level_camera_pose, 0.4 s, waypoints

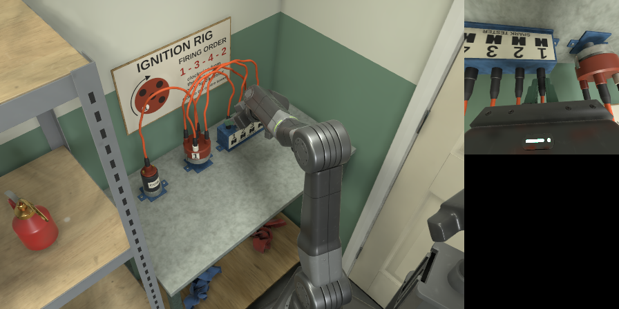R 3 981 1037, -59 69 42, -59 -1 -81, 14. Camera 1099, 1 74 67, 100 -1 0
R501745509441569542441499419014

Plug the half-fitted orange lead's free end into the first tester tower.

R501745509441569543441500419026
